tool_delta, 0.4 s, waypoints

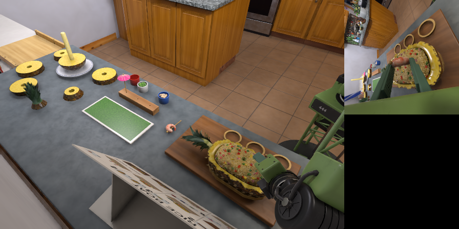R 248 515 349, 5 55 83, 61 64 -46, 37. Base. Camera 650, 0 69 73, 100 1 0

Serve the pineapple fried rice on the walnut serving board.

R500500500500500500515 B500500500
